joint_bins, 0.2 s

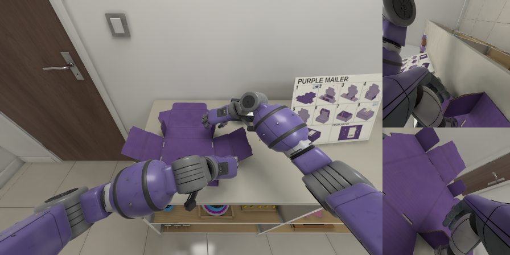R joints 70 27 -38 77 69 -65 -74, 615 -105 67, 42 -1 -91, 2 100 0, 39, tips 15 20 124, 21 74 125, 4 75 125, -12 76 122. L joints 60 21 -70 120 17 -64 -20, 412 -101 69, 61 -1 -79, 1 100 0, 37, tips 15 -21 124, 21 -73 125, 4 -73 125, -13 -76 122. Torso joints 438. Base. Head 0 46. Camera 165 0 522, 70 0 -72, 0 -100 0

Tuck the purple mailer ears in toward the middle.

128 127 128 126 128 129 127 111 128 128 128 128 128 128 128 128 128 128 128 128 128 128 128 126 128 130 127 112 128 128 128 128 128 128 128 128 128 128 128 128 128 128 128 128 128 128
